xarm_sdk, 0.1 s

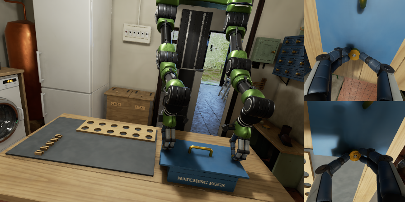R 645 -142 102, 15 3 -99, 95 27 15, 21, tips 0 -19 144, 12 18 146, -12 19 146. L 655 154 103, 15 -1 -99, -99 -2 -15, 21, tips 0 20 144, 12 -17 146, -12 -18 145. Base. Camera 1277 -206 501, -95 -3 -32, -7 99 12
right.set_servo_cartesian([644.7, -141.8, 102.5, 171.4, 0.4, 105.8])
right.set_gripper_position(139)
right.move_thumb(0.0, -18.9, 144.4)
right.move_index(11.5, 18.4, 146.0)
right.move_middle(-11.5, 19.2, 146.4)
left.set_servo_cartesian([654.5, 153.8, 102.9, -171.2, -0.6, -89.1])
left.set_gripper_position(141)
left.move_thumb(0.0, 20.4, 144.2)
left.move_index(11.5, -17.2, 145.5)
left.move_middle(-11.5, -18.2, 145.3)
base.move(0.0, 0.0, 0.0)

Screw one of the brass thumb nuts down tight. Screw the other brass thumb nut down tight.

right.set_servo_cartesian([644.5, -142.0, 102.2, 171.9, 0.1, 66.3])
right.set_gripper_position(39)
right.move_thumb(0.0, -9.6, 141.3)
right.move_index(11.5, 9.8, 143.2)
right.move_middle(-11.5, 9.8, 143.4)
left.set_servo_cartesian([654.6, 157.7, 103.5, -171.9, 0.2, -128.1])
left.set_gripper_position(43)
left.move_thumb(0.0, 9.7, 140.4)
left.move_index(11.5, -11.2, 143.6)
left.move_middle(-11.5, -11.7, 143.3)
base.move(0.1, -0.2, 0.0)
